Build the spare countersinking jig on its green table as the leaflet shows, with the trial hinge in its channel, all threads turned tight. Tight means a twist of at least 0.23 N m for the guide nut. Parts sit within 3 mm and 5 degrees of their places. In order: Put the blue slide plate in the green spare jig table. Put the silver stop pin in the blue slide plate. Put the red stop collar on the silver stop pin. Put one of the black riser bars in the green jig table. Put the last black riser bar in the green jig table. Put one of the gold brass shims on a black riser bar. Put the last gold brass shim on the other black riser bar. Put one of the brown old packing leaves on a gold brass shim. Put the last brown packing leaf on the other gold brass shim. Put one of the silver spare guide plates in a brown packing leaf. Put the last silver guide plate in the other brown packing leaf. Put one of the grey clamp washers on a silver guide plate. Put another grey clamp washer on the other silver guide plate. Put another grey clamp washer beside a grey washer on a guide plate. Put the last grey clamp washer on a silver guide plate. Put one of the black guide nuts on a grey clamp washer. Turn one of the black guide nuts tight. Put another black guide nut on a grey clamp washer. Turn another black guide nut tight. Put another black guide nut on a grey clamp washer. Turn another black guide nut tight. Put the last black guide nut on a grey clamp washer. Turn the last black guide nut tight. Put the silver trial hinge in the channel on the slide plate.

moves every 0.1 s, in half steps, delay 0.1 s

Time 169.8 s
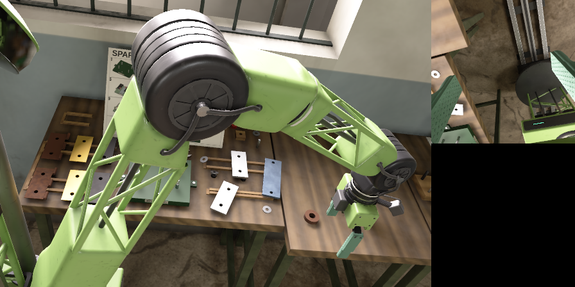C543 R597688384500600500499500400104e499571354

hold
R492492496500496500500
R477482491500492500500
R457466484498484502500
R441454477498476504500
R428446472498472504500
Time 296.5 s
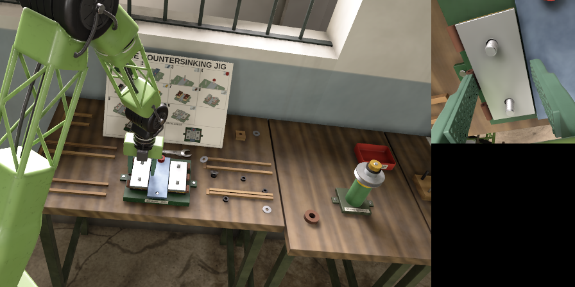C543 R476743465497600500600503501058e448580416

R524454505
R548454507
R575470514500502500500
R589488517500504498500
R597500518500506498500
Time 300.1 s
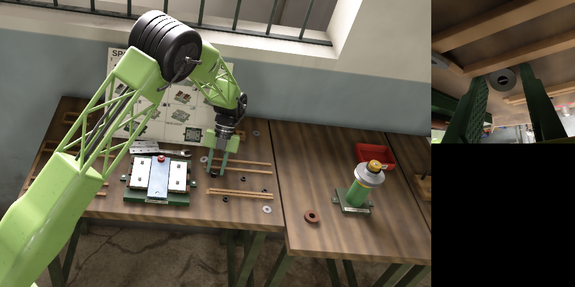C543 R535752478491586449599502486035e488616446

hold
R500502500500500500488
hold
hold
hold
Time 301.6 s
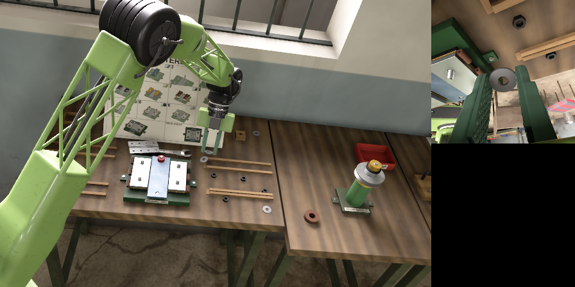C543 R524730478493590457599501486026e475601435

R399502492524500497500
R399504492524500497500
R399504492526500497500
R399502492526502497500
R401502494524502497500
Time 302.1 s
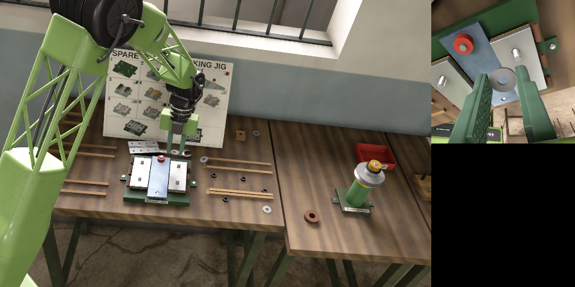C543 R497731475497598478599500487026e457587424

R410502495524500497500
R422500495524500497500
R442500497520500499500
R462500500514500499500
R482500501
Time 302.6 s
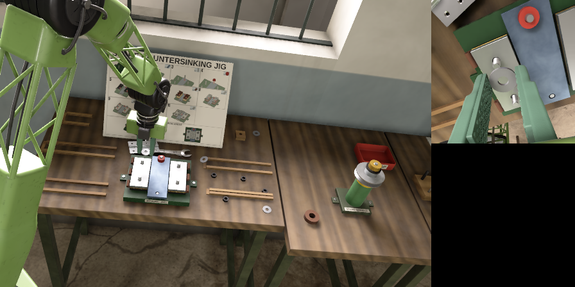C543 R477731474500600498599500486026e443578413

hold
hold
hold
R500516500
R500530500
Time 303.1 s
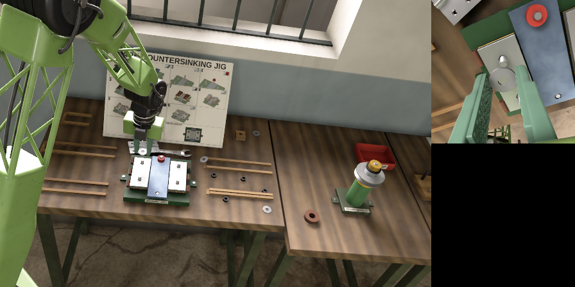C543 R476731474500600500599500486026e441577412

R502538500
R500536500
R500528500
R500518500
R500512498
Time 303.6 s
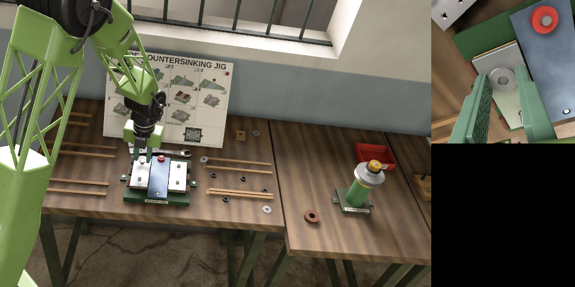C543 R476740474500600499599500486026e445580418

R500516500
R500516502
R500512500
R500510500
R500506500
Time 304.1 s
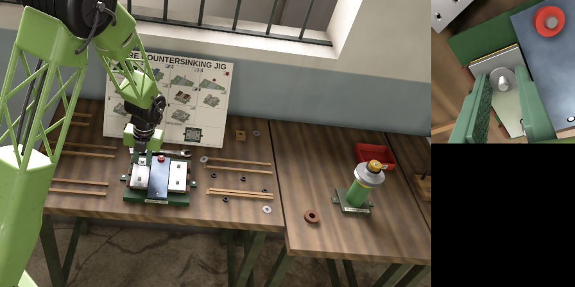C543 R476744474500600499599500486026e446582421

hold
hold
R500502500500500500510
R500502500500500500507
hold
